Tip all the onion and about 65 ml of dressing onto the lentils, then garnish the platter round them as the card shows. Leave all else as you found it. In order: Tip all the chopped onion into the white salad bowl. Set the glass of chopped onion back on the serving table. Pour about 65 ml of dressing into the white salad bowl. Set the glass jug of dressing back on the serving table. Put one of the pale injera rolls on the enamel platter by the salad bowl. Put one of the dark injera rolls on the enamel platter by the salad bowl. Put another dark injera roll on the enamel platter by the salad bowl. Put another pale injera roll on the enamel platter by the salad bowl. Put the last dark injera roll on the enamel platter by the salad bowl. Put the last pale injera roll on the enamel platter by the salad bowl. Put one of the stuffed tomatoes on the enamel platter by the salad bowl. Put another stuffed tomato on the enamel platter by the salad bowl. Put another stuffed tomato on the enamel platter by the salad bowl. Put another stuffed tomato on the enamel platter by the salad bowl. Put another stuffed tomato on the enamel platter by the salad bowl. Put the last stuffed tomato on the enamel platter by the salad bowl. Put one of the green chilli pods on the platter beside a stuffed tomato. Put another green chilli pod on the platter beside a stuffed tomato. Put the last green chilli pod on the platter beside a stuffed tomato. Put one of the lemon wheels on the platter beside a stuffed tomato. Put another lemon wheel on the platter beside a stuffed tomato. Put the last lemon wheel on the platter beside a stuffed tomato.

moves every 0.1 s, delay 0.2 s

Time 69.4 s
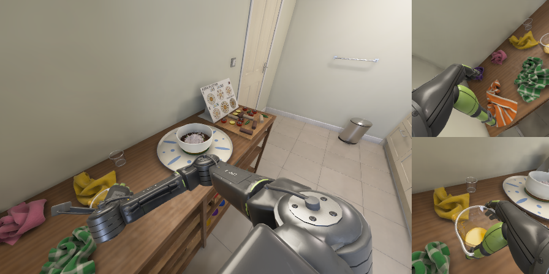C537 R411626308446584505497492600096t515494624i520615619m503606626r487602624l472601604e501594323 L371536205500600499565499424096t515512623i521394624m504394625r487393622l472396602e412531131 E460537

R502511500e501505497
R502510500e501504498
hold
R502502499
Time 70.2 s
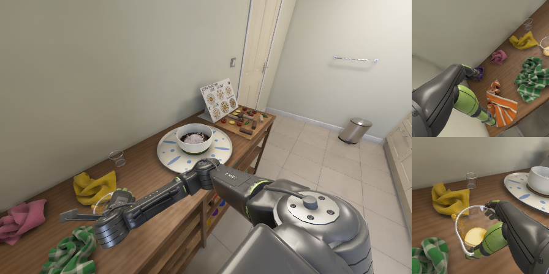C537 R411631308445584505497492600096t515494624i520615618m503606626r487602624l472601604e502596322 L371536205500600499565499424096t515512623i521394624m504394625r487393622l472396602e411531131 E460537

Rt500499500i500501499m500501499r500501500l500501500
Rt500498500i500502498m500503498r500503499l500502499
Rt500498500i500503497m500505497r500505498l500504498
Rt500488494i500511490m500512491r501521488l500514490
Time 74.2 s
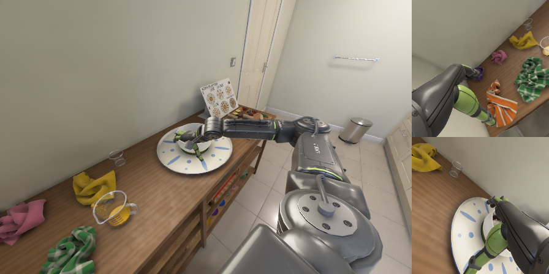C537 R477609364488599509423485562096t515463606i521630607m504631608r487631604l470623586e577562332 L371535205500600499565499424096t515512623i521394624m504394625r487393622l472396602e411531131 E460537

R500500500
hold
hold
hold
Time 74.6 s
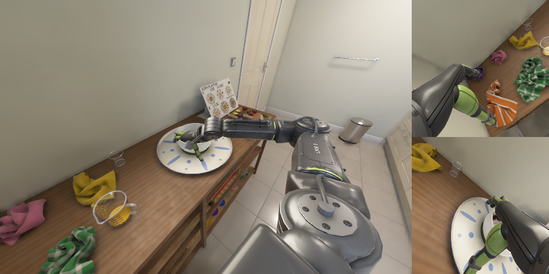C537 R477610364488599509423485562096t515463606i521630607m504631608r487631604l470623586e577562332 L371535205500600499565499424096t515512623i521394624m504394625r487393622l472396602e411531131 E460537

Rt500501501i500498501m500499501
Rt500505505i498493506m499485506r500491505l500501499
Rt502512511i496485512m500442502r499456510l501481514
Rt498519514i495480514m501421478r501419488l505440516
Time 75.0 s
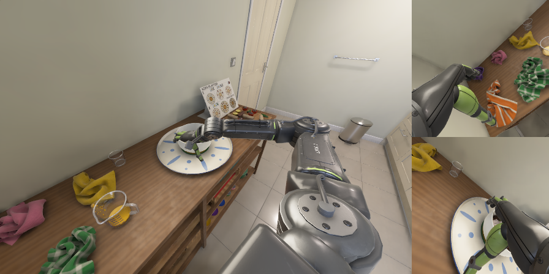C537 R477610364488599509423485562096t515465607i520628609m504627610r488629605l470623586e577562332 L371535205500600499565499424096t515512623i521394624m504394625r487393622l472396602e411531131 E460537

Rt498519512i496482511m503435462r502424465l509420489
Rt500513507m502469467r503456456l507439460
Rm501492485l504475461
Rm500498494l501496480
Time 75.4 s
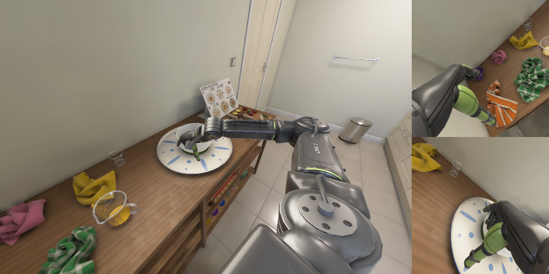C537 R477610364488599509423485562074t514486622i515606624m506545578r489541575l478540572e577562332 L371535205500600499565499424096t515512623i521394624m504394625r487393622l472396602e411531131 E460537

Rl501500494
Rt500501500r500500498
Rr500500498e500507499
Rr500500498l500500499e500513498
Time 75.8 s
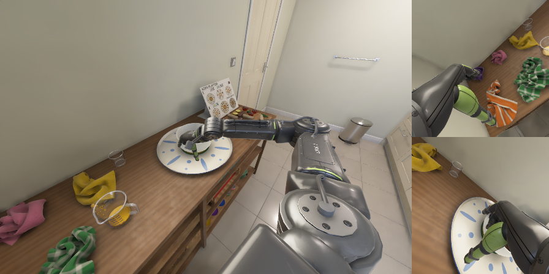C537 R477610364488599510423485562071t516488623i515605624m506544575r490540569l479539560e577562332 L371535205500600499565499424096t515512623i521394624m504394625r487393622l472396602e411531131 E460537

Rr500500498e499515498
Re498516498
Re497518498
R500499499e498518497
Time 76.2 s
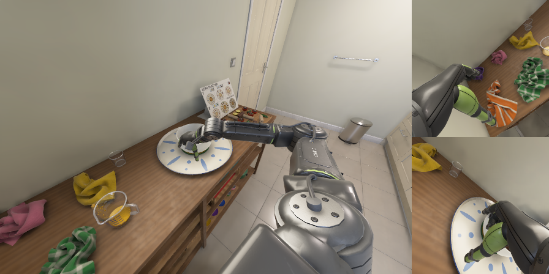C537 R477610364488599509423485562071t515488623i515605624m506544575r490540567l479539560e577568331 L370536205500600499565499424096t515512623i521394624m504394625r487393622l472396602e411532131 E460537

Re496519497
Re496521496
Re495524495
Re494523495
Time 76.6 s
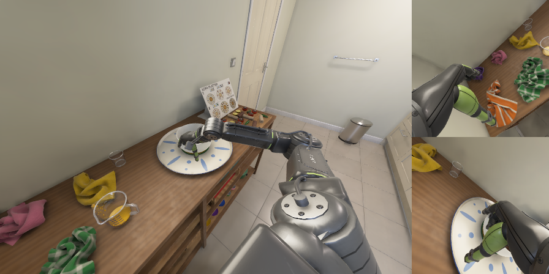C537 R477610364488599509423485562071t515488623i515605624m506544575r490540567l479539560e576577330 L371536205500600499565499424096t515512623i521394624m504394625r487393622l472396602e410532131 E460537

Re492526494
R500499499e489529493
Re486531491
R500499500e483532490
